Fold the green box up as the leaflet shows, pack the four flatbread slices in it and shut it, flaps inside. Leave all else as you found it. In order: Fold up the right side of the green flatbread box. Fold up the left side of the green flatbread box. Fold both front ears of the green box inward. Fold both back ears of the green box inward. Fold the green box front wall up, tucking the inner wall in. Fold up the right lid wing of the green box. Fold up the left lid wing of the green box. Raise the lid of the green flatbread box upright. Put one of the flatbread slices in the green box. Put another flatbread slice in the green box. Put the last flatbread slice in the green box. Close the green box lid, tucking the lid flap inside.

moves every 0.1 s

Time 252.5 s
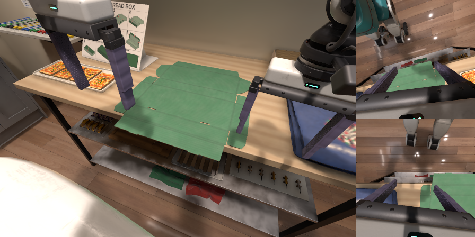C545 R552574304500600500413500550128e600517247 L460552319500600500413500550128e391496292 E530544

hold
R500497500 L500497500
R500490500e500491500 L500490500e500491500
R500482500e500482500 L500482500e500482500
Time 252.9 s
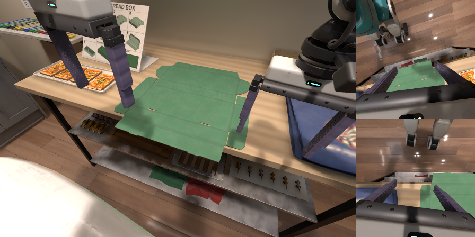C545 R552573304500600500413500550128e600518247 L460551319500600500413500550128e391497292 E530544

R500477500e500477500 L500477500e500477500
R500476500e500477500 L500476500e501477499
R500477500e500478500 L500477500e500479499
R500483500e500481500 L500483500e499481501
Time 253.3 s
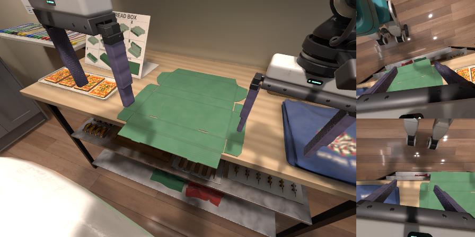C545 R552572304500600500413500550128e600518247 L460551319500600500413500550128e391496291 E530544

R500492500e501488500 L500492500e499488501
hold
hold
hold
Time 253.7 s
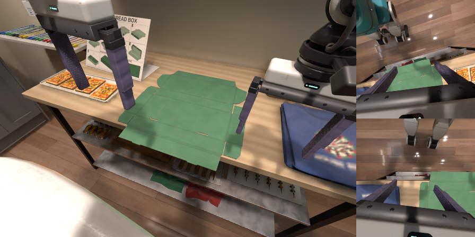C545 R552574304500600500413500550128e600517247 L460552319500600500413500550128e391496292 E530544

hold
R500499500
B500500503
B500500511
B500500520
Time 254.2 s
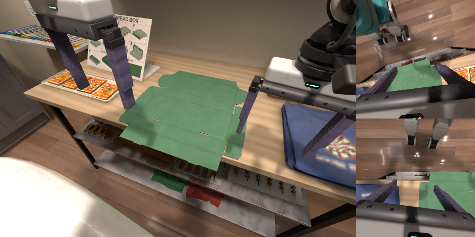C545 R552574304500600500413500550128e600517247 L460552319500600500413500550128e391496292 E530544

L499500500 B500500529
B500500537
R499500501 B500500545
B500500553
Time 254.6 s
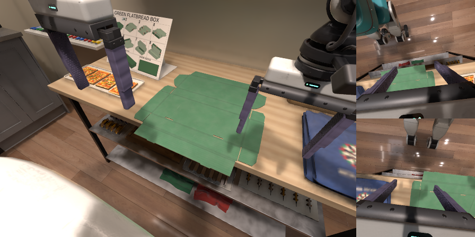C545 R552574304500600500413500550128e600517247 L460552319500600500413500550128e390496292 E530544

L499500500 B500500560
B500500565
B500500570
B500500575
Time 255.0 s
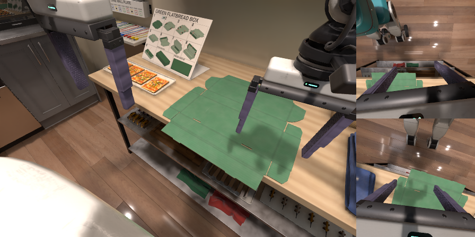C545 R552574304500600500413500550128e600517247 L460552319500600500413500550128e390496292 E530544

B500500578
B500500580
B500500581
B500500581
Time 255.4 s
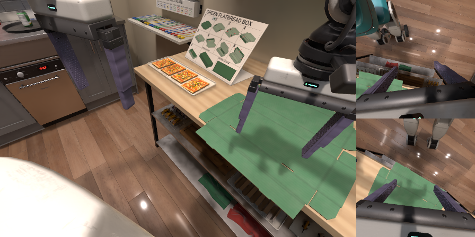C545 R552574304500600500413500550128e600517247 L460552319500600500413500550128e390496292 E530544

B500500580
B500500578
B500500575
B500500572
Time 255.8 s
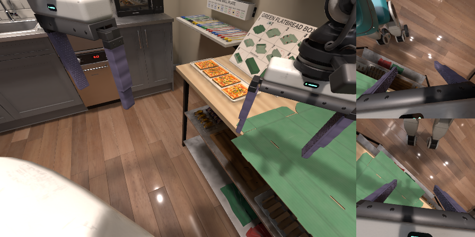C545 R552574304500600500413500550128e600517248 L460552319500600500413500550128e390496292 E530544

B500500567
B500500561
B500500554
B500500548
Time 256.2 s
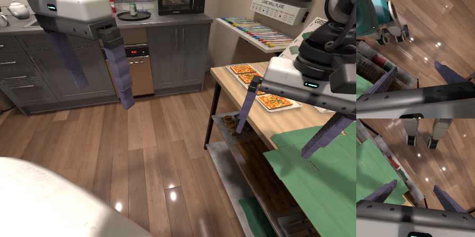C545 R552574304500600500413500550128e600517248 L460552319500600500413500550128e390496292 E530544

B500500540
B500500531
B500500522
R501500499 L501500500 B500500514
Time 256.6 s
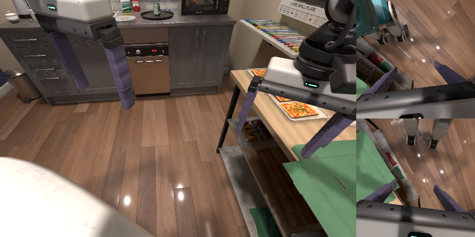C545 R552574304500600500413500550128e600517248 L460552319500600500413500550128e390496292 E530544

B501500506
L501500500 B507500501
B519500499
B532500499
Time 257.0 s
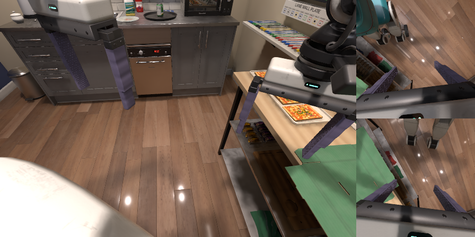C545 R552573304500600500413500550128e601517248 L460552319500600500413500550128e391496292 E530544

B544500500
B552500500
B558500500
B562500500
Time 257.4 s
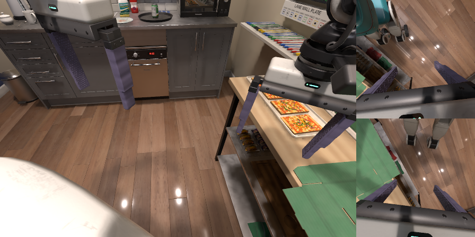C545 R552574304500600500413500550128e600517247 L460552319500600500413500550128e391496292 E530544

B564500500
B562500500
B557500500
B550500500
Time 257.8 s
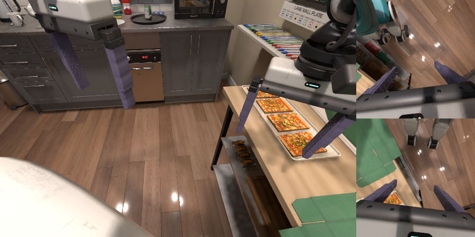C545 R552574304500600500413500550128e600517247 L460552319500600500413500550128e390496291 E530544

B541500500
B530500500
B518500500
B506500499
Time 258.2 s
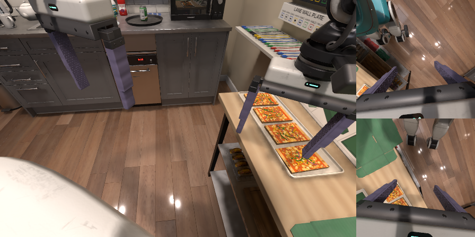C545 R552574304500600500413500550128e600517247 L460552319500600500413500550128e390496291 E530544

B500500493
B498500484
B500500474
R502501500 L502500501 B501500464
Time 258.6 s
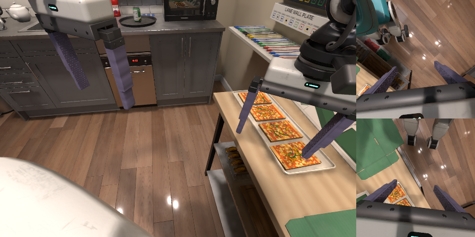C545 R552574304500600500413500550128e600517247 L460552319500600500413500550128e391496292 E530544

B501500455
B500500447
B500500439
B500500433
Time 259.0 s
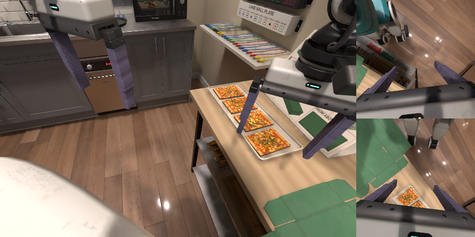C545 R552574304500600500413500550128e601517247 L460552319500600500413500550128e391496292 E530544

R501500500 L501500500 B500500428
B500500425
B500500422
B500500420
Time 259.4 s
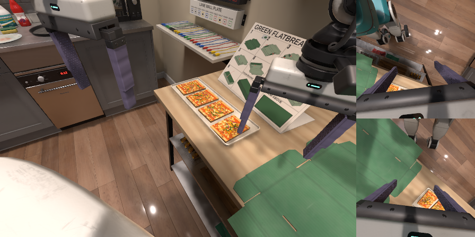C545 R552574304500600500414500550128e601517247 L460552319500600500413500550128e391495292 E530544

B500500420
B500500421
B500500424
B500500428
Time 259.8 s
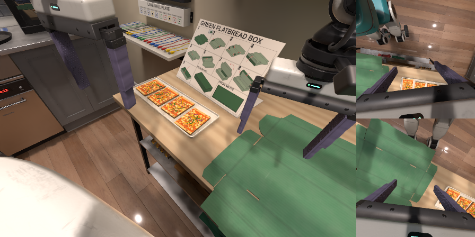C545 R552574304500600500413500550128e601517247 L460552319500600500413500550128e391495292 E530544

B500500433
B500500439
B500500446
L499500500 B500500454
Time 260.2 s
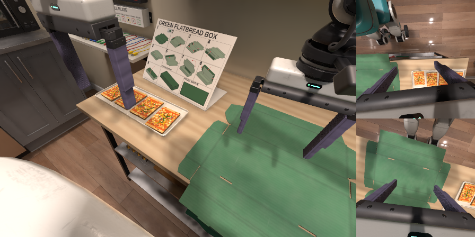C545 R552574304500600500413500550128e601517247 L460552319500600500413500550128e391495292 E530544

R499500500 B500500463
B500500473
B500500483
R499500501 L499500500 B500500493
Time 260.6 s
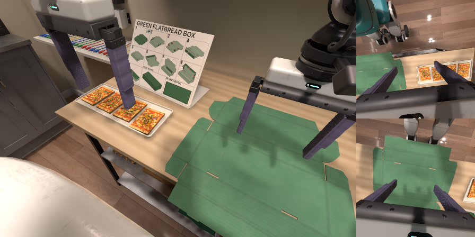C545 R552574304500600500413500550128e601517247 L460552319500600500413500550128e391495292 E530544

hold
hold
hold
hold
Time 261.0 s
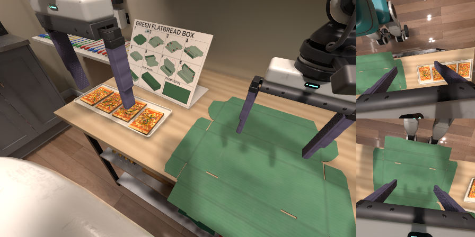C545 R552574304500600500413500550128e600517247 L460552319500600500413500550128e391496292 E530544

E493500
E471501
E442501
E418502
